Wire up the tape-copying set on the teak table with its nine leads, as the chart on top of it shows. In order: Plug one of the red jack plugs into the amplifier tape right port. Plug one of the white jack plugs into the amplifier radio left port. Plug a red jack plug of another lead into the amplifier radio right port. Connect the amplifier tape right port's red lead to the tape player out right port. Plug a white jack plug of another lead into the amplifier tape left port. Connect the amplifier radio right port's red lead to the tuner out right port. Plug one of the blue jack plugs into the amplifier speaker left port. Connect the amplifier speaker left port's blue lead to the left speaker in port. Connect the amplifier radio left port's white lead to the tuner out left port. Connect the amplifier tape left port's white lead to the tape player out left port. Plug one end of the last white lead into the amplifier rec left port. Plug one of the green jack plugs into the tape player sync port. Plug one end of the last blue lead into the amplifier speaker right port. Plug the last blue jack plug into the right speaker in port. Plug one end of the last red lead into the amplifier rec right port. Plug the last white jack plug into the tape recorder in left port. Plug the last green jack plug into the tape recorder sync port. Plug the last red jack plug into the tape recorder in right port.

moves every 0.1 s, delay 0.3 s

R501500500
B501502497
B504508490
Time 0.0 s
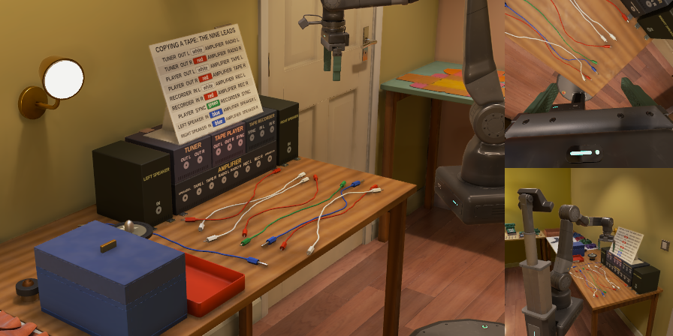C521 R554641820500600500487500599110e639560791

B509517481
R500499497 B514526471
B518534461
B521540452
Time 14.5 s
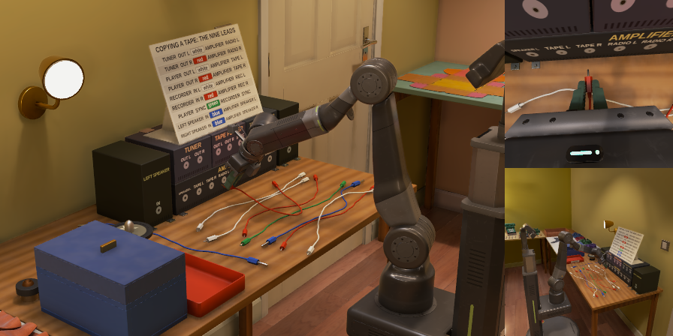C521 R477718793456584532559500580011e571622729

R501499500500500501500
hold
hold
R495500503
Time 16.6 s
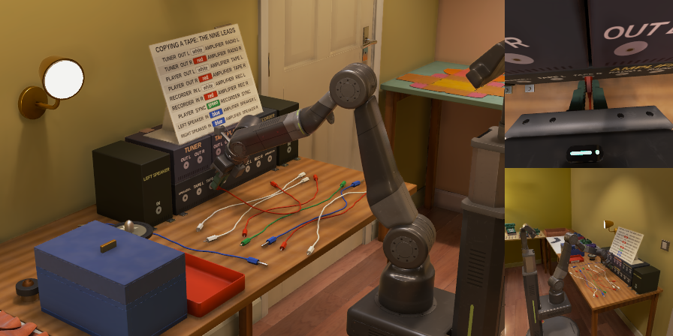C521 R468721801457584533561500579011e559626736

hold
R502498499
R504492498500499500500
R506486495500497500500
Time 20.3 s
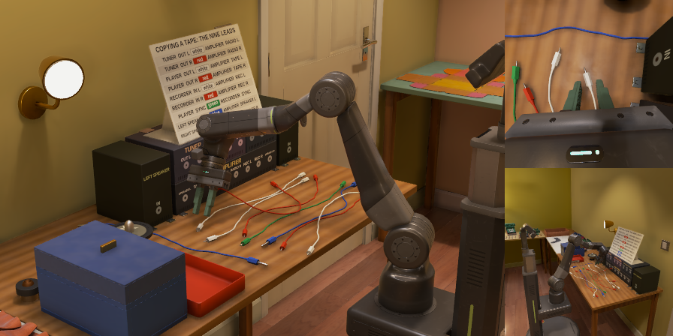C521 R460723753478587455410500544024e547633737

R499517492
R499515493
R499509496
hold
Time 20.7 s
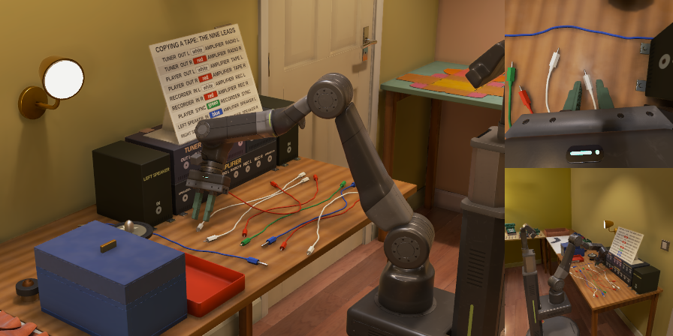C521 R459727751479587455410500543024e546633737

hold
R501499500500500500476
hold
hold
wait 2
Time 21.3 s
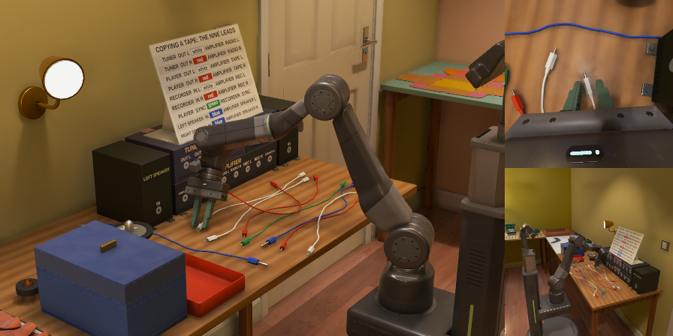C521 R459730749479587455410500543024e544634737

hold
R501498500
R502492501500502500500
R503484503500505500500
R507480508500511501500
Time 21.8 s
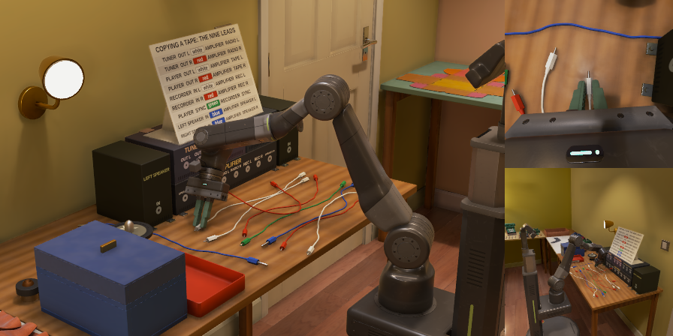C521 R459730749479587455410501543011e544634737

R510481514500516501500
R512483518500518500500
R513486519500519500500
R513488520500519500500
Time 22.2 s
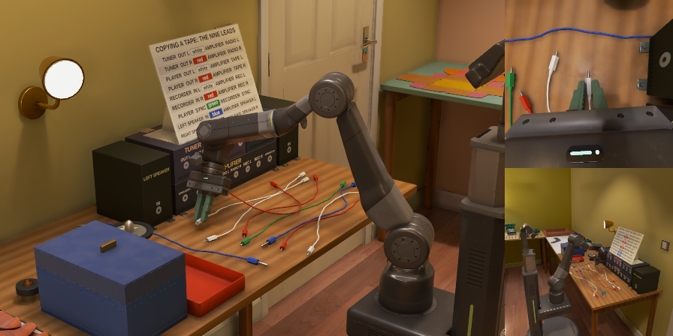C521 R460725751475587457414500550011e548632736

R513488521500519500500
R513489520500519500500
R513490520501519500500
R512491521501519500500
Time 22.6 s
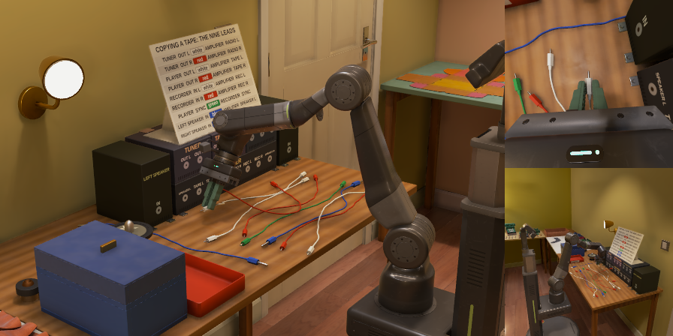C521 R465719759464586465431500572011e558627735

R511492520500519500500
R511492520500519500500
R511492520500519500500
R510493521500519500500
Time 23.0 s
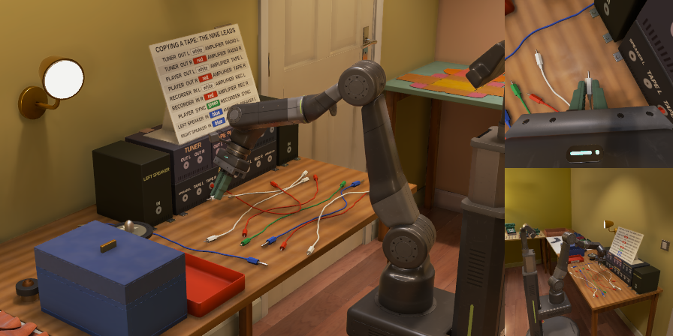C521 R470715768455586477454500589011e566624734

R510494521500519500500
R510495521501519500500
R510497522501519500500
R509499522500519500500
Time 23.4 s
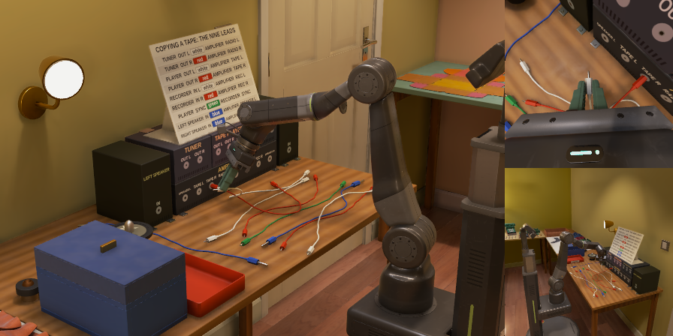C521 R474712777451586490480501598011e571622732

R510501523500519500500
R510503523500519500500
R510504524501519500500
R509508525501519500500
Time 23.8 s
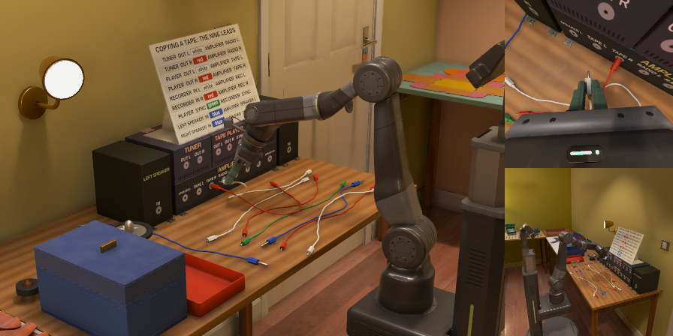C521 R478711786450586504508500600011e574621731

R508511526500519500500
R506513526500518500500
R503515525500517500500
R499514519500514500500
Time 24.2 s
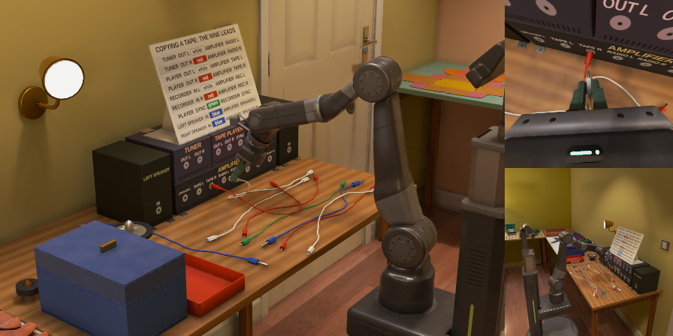C521 R482713797453586518536500593011e573622732

R496510513501510500500
R497505506501505500500
hold
hold
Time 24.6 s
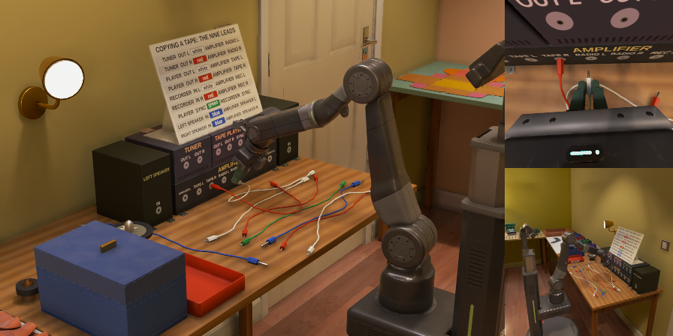C521 R483719807459587528557501582011e568624736

hold
hold
hold
hold
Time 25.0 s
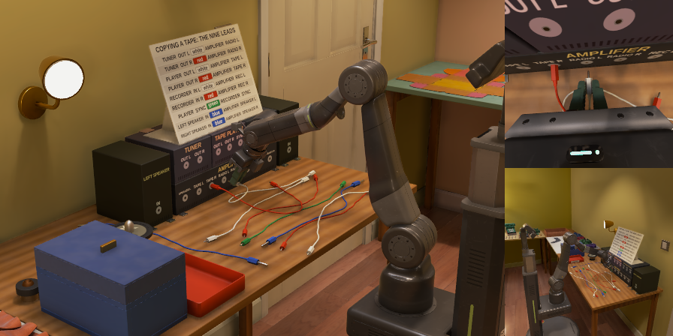C521 R482721808460586531561500579011e566625737

R500499500
hold
hold
hold
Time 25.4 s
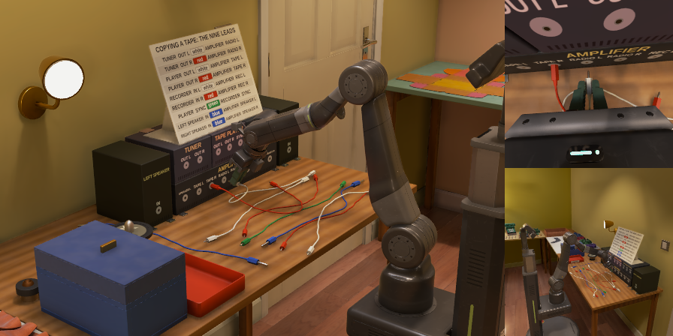C521 R482721808460586531561500579011e566625737

hold
R500499500
R496499503
R492499505
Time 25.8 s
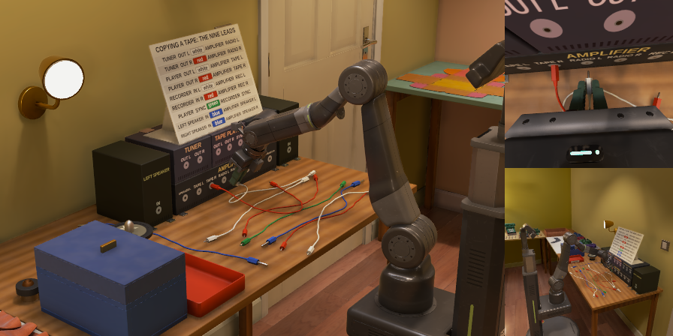C521 R482721809460586531561500579011e566625737

R492499506
R493499505
R493499506
R491499507501500501500
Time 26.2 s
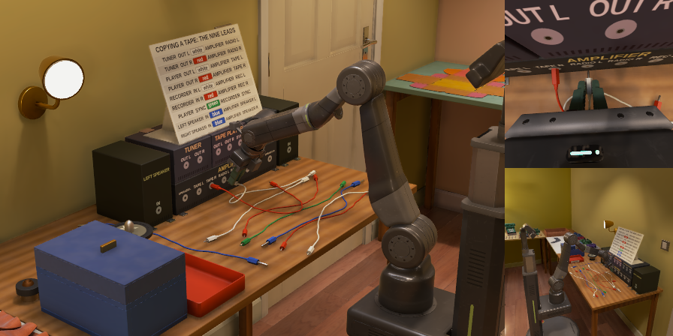C521 R480721810460586531561500579011e564625738

R489499509502500503500
R489499509502500504500
R489499509
hold
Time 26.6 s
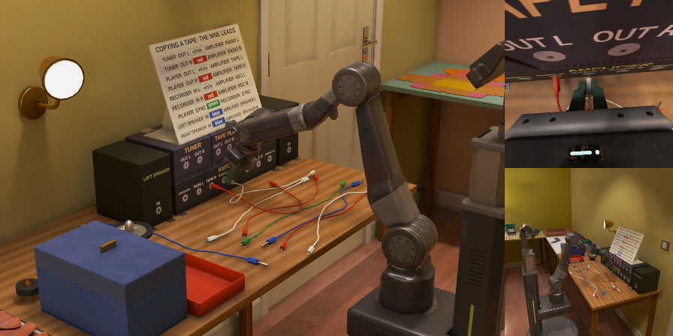C521 R477721812461587530561500579011e561627740

hold
R492499507503500503500
hold
hold
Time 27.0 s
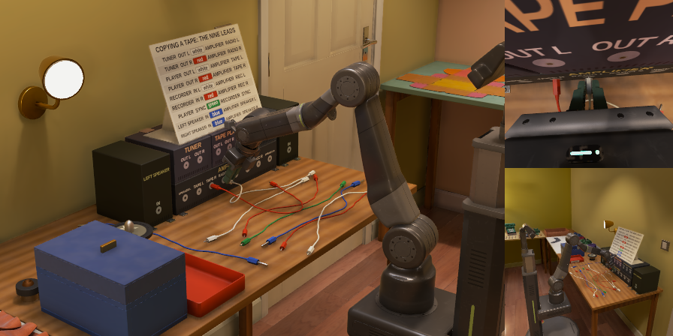C521 R477721812460587530561501579011e561627741

R496499503501500502500
R499499501500500500510
R500499500
hold
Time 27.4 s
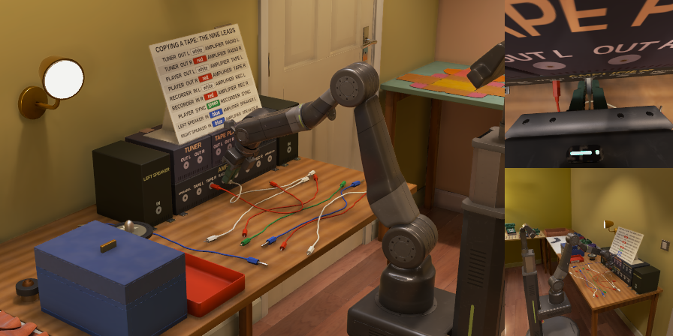C521 R476721813460586530561500580011e560627741

hold
R501498500
R505490498500502500500
R512483497500504500500
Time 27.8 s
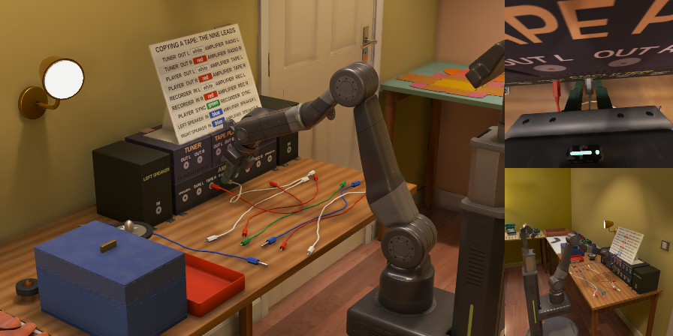C521 R476721813460587530561500580021e561627741

R528483502500508500500
R542490511500513500500
R549498519500516500500
R550505522500516500500
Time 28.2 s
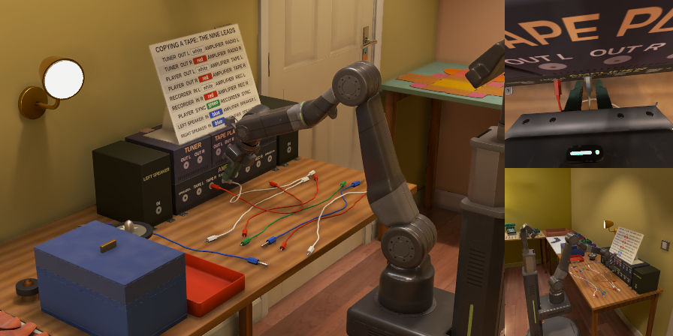C521 R478717812461587531563500578021e563626739

R550508523500517500500
R551508522501518500500
R551505522501518500500
R552503521500519499500
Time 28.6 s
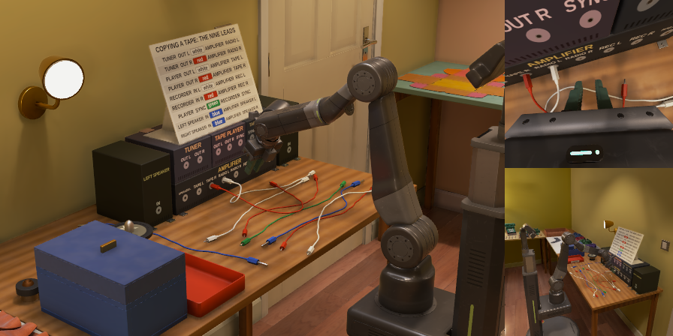C521 R497716819468587538578501563021e572623737

R552501520500519499500
R552500519500518500500
R551501519500518500500
R548503519500517499500
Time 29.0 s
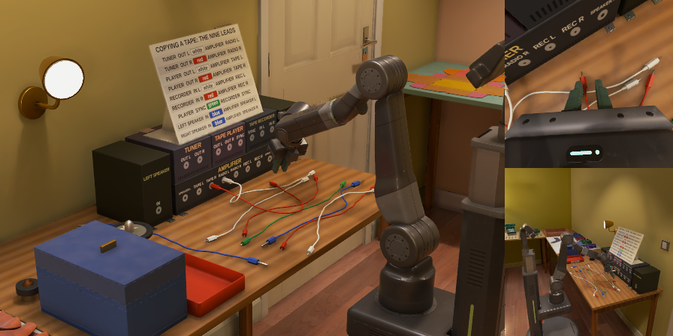C521 R516718827478586545590501544021e578622738

R535508516500513499500
R520512511500509500500
R508509506501505500500
hold
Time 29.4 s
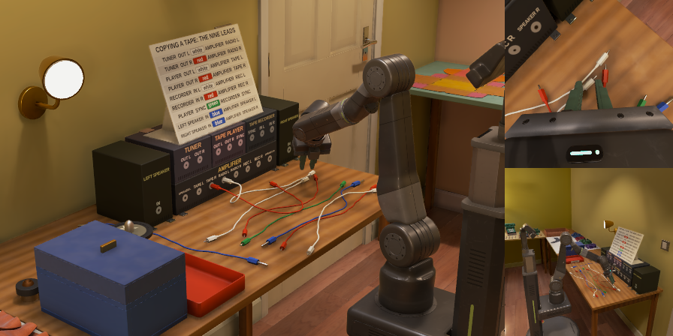C521 R540719837492587549599501515021e582621739

hold
hold
hold
hold
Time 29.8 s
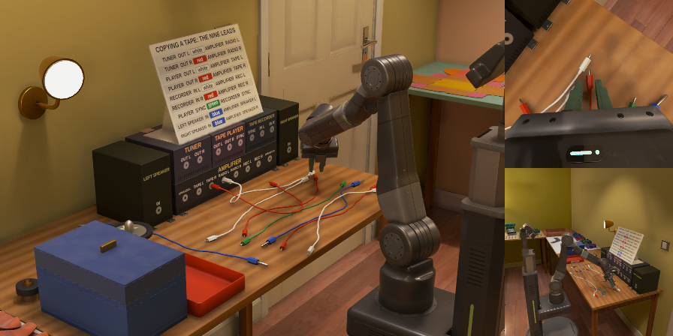C521 R546723840496587550600500507021e581622742

R500499499
R499499499
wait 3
R500507501500501500500
R501515503500503500500
R501518504499503499500
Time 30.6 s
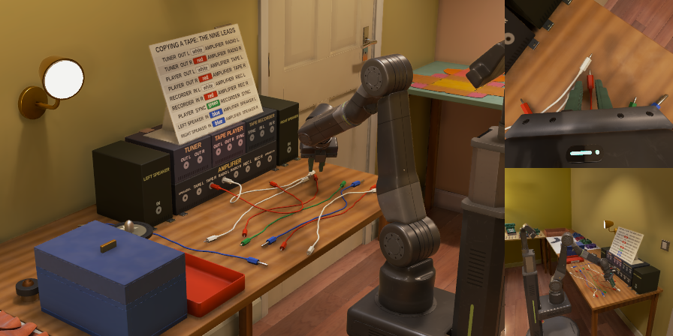C521 R545723840496587550600500507021e581622742

R501516504500502500500
R500509502500501500500
R501503500500501500500
R500500500500500500479
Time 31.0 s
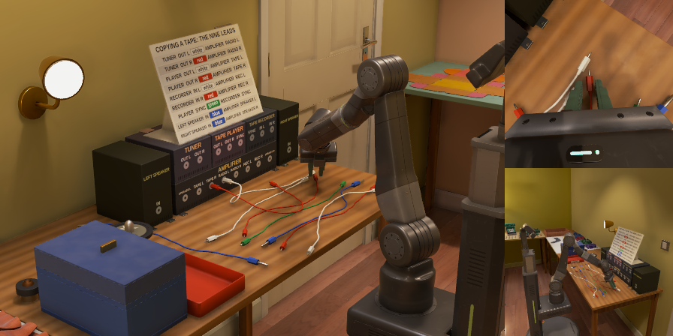C521 R546728841498587549600500504021e578623745

R500500499500500500500
R500499499
hold
hold
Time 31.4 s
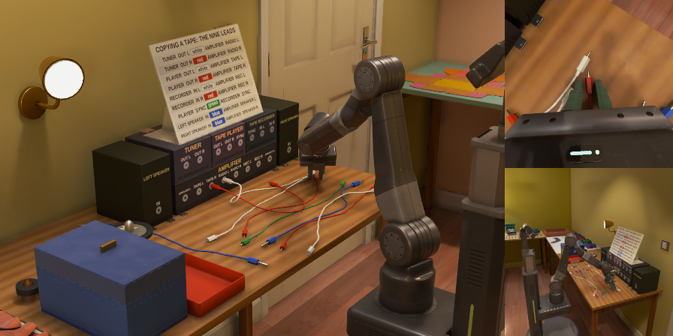C521 R546730842499587550600500502021e577624747

hold
R500495499500499500500
R499486497500497500500
R491479492500493500500
R479476486501487500500
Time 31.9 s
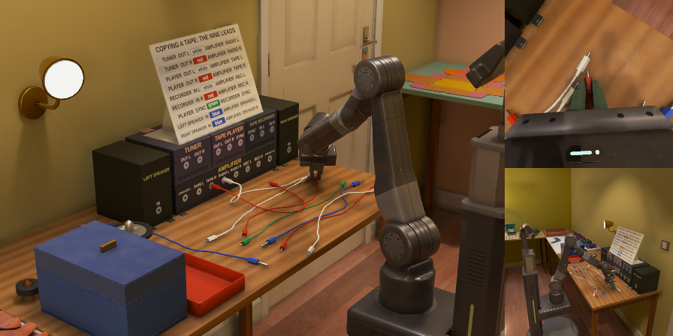C521 R546730842499587549600500502011e577624747

R468477482501483500500
R460480481500482500500
R457483481500482500500
R457485482500482500500
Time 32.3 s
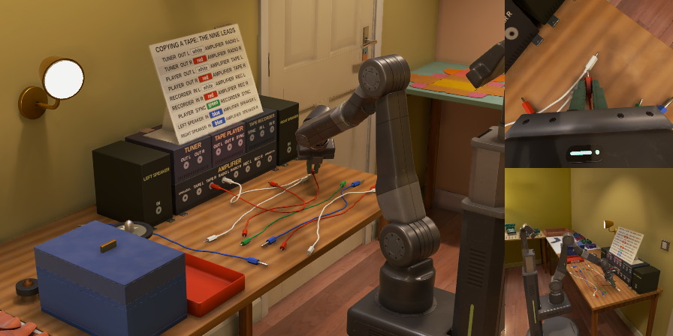C521 R541723839494587550599500513011e580622742

R458487482500482501500
R458490481499481501500
R459495480500481501500
R460501480500482501500
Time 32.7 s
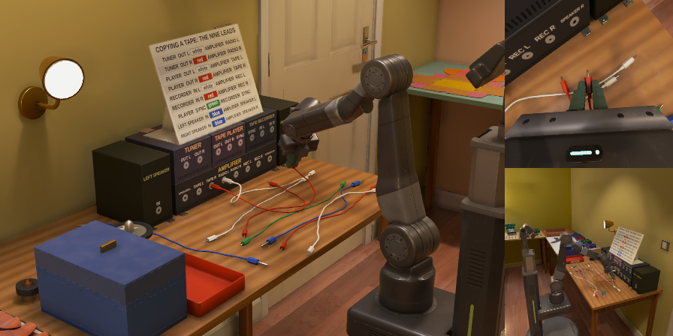C521 R524715831481586547592499539011e580621737

R461508482500482500500
R461514486500482500500
R467516491500485501500
R477514498500489501500
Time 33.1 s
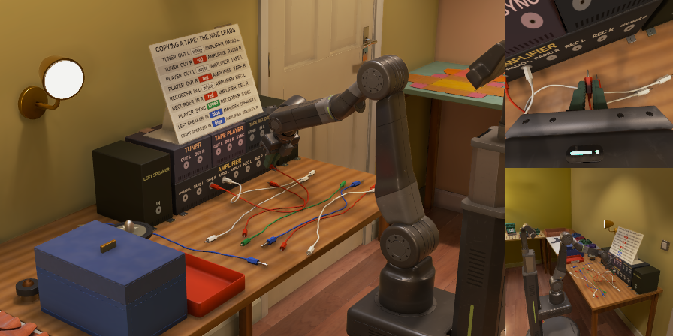C521 R506713823469586540579500562011e577622736

R487509502500493500500
hold
hold
hold
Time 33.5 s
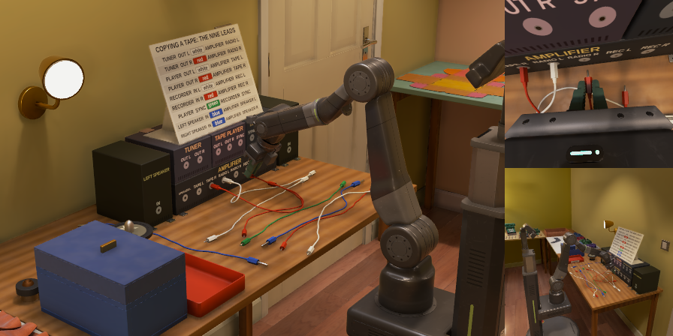C521 R492720819461586532563500578011e569624740

hold
hold
R502499499
hold
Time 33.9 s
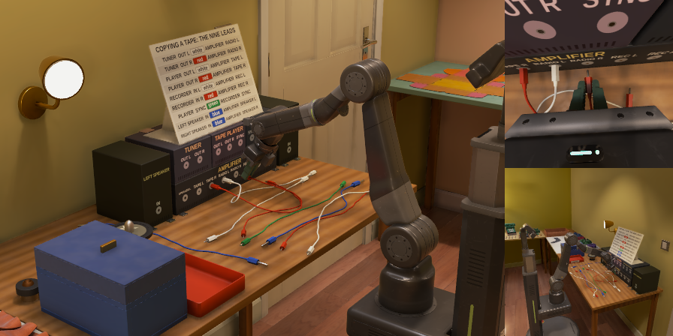C521 R491721820460586531561500579011e568625741

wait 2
R496500503501500501500
R492500507501500502500
R492501507
R493500506
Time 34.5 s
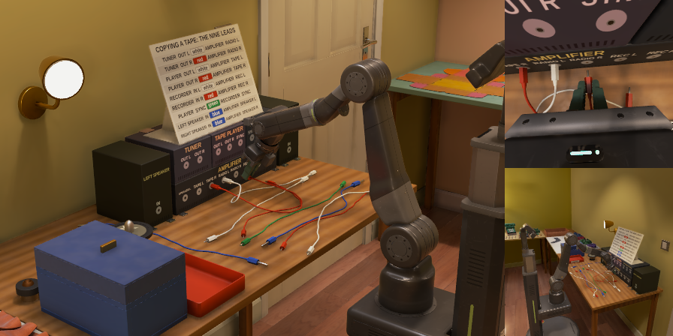C521 R491721820460586531561500579011e568625741

R492499506501500501500
R491499508502500502500
R489499509502500503500
R488498510502500503500
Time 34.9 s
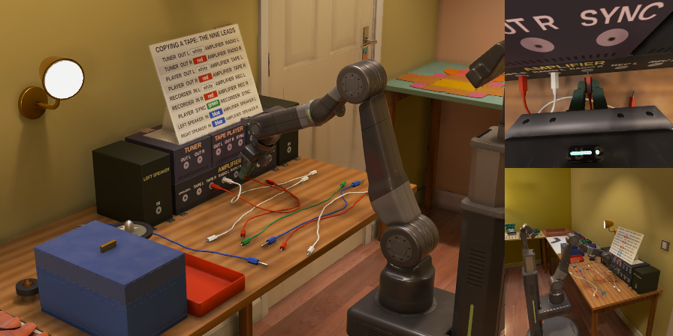C521 R488721822459586531561500579011e566626743

R488498510503500503500
R489499509
hold
hold
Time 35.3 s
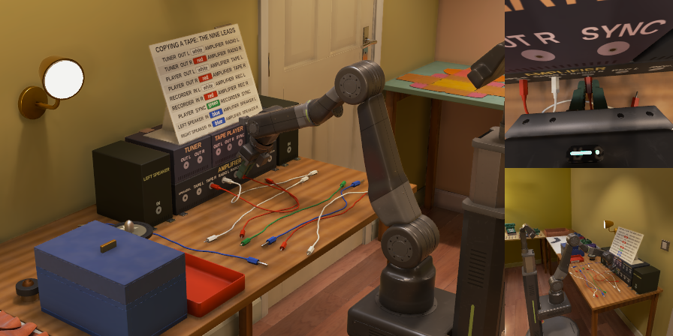C521 R487721823459586531561501579011e564627745

hold
R496499504501500502500
R500499501500500500510
R501499500
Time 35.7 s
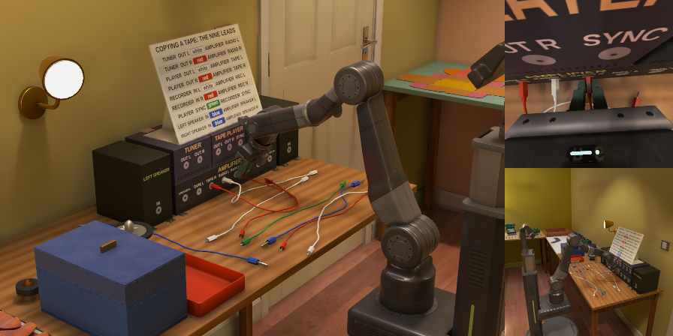C521 R486721824459585531561500579011e564627745

hold
hold
hold
hold
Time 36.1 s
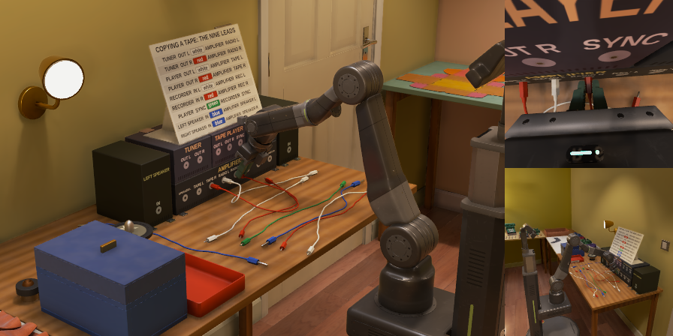C521 R486721824459586531560500580011e564627745

R502497499
R505489497500501500500
R511483497500504500500
R524490507500510499500
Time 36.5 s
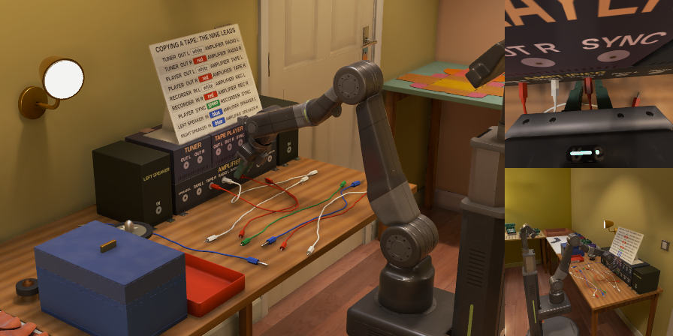C521 R486721824459586531561500580021e564627745

R536503519499515499500
R544507522499518499500
R546505518499518499500
R533508513500515500500
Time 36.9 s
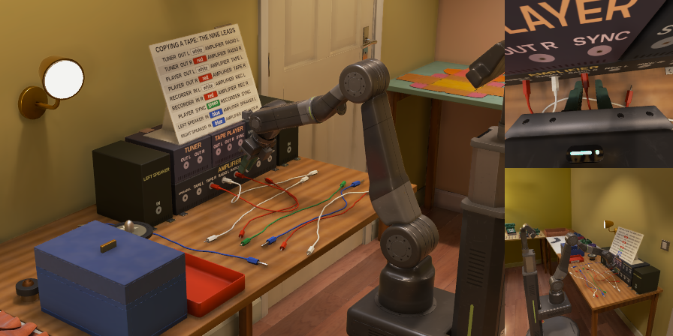C521 R491717825461586534566500575021e568625742

R518513511500510500500
R506510506500505499500
R502503502
hold
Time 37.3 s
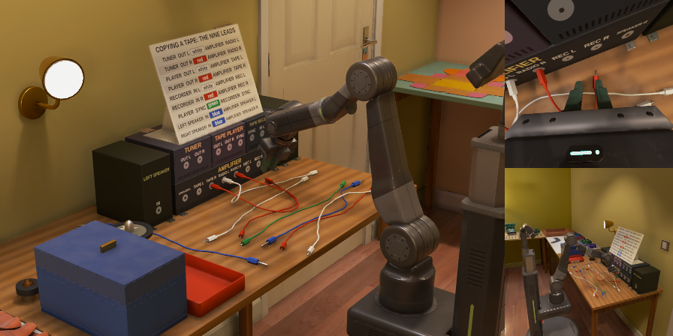C521 R508720833471587541582501557021e572624743

hold
R499506500500501500500
R499514502
R499518503500501500500
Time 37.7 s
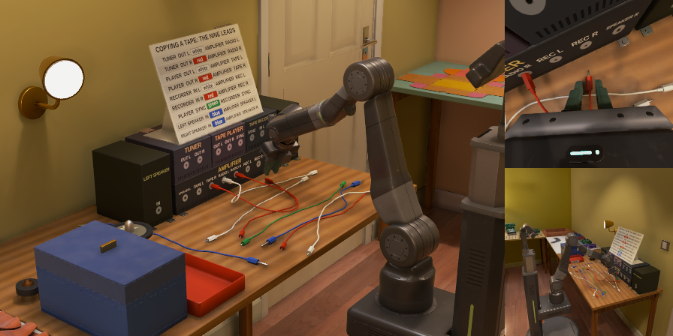C521 R509723835474587542585500553021e570625745

R499515502
R499508501500501500500
hold
R500500499
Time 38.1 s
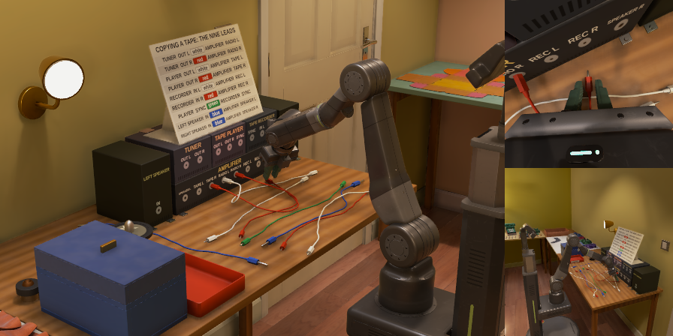C521 R509727835474587542585500552021e568626747

R501499499501500500479
R501499499
hold
hold
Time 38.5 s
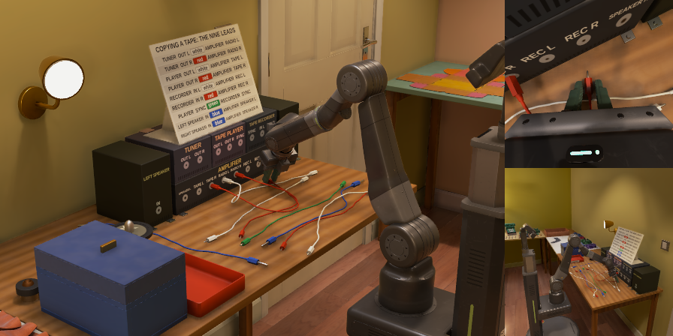C521 R509730836475587542586500551021e567627748

hold
hold
R500498499
R501490498
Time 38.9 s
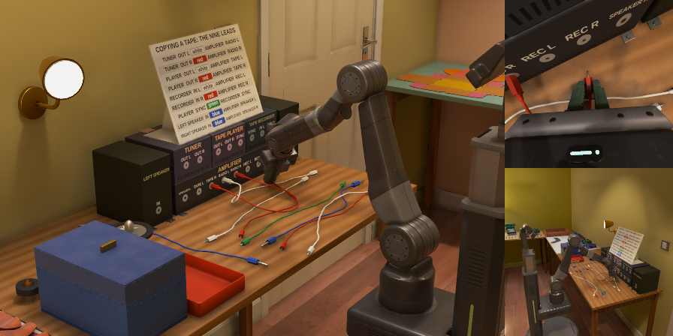C521 R509730836475587543586500551012e567627748

R500480495
R496469489500498501500
R491462483500495501500
R484459479500491500500
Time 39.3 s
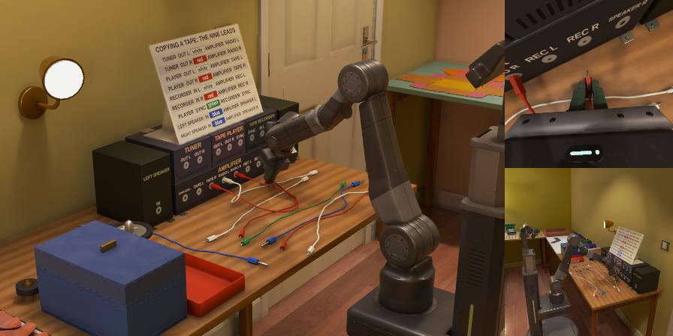C521 R509728835475587543586499551011e567626748

R478460477500487500500
R476461476501485501500
R476463473501484501500
R476468471501486501500
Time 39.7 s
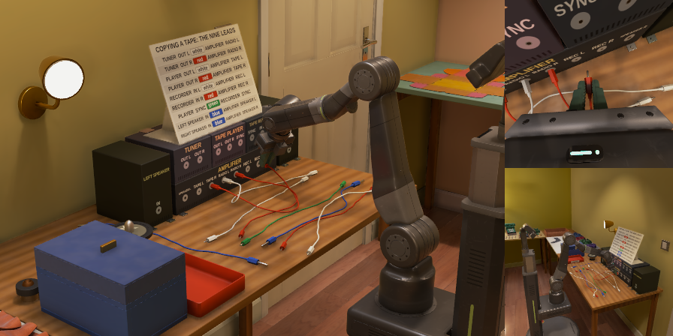C521 R503712828470586541581500559011e573623740

R476474472500488501500
R478487482500492501500
R482498494500495501500
R490503500
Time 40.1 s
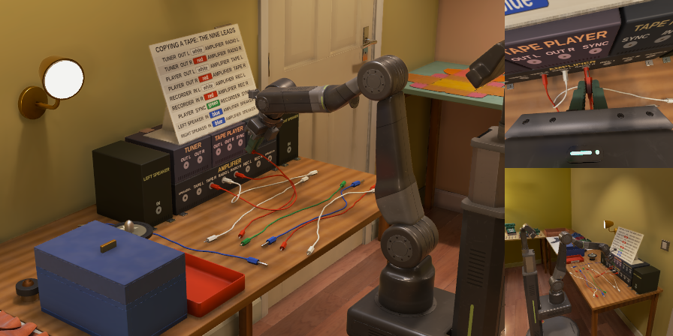C521 R494699818462586535568500573011e577621734

R497501501500499500500
hold
hold
R497499503
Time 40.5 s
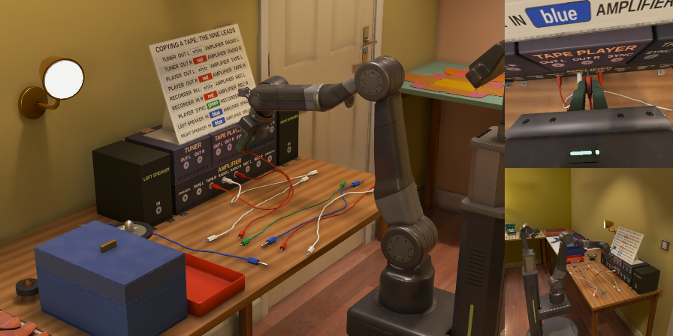C521 R486696814458585532561500579011e575621734

R493499506499500499500
R492500507
R493500506
R492499506501500501500
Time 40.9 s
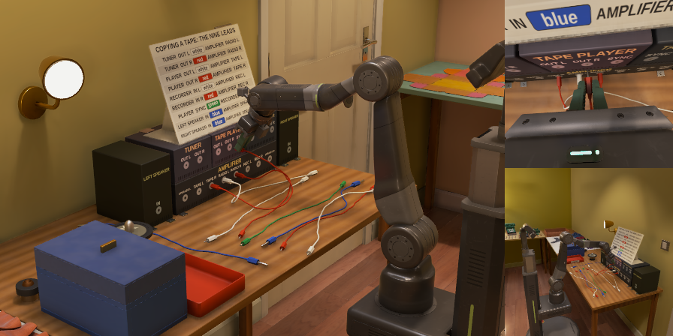C521 R485696815459585532561500579011e575622734

R491499507
R489499509502500503500
R488499509503500504500
hold
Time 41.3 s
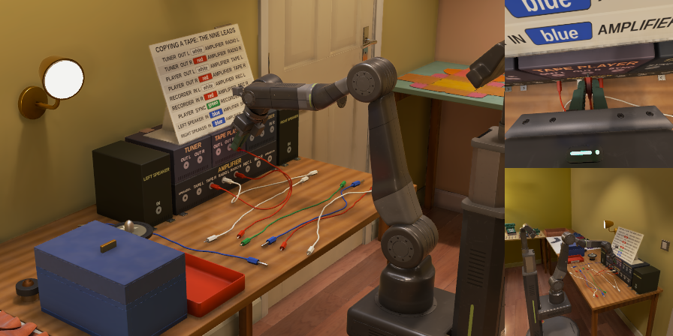C521 R483696817460586531561500579011e571623737

R489499508
hold
hold
R489499508503500504500
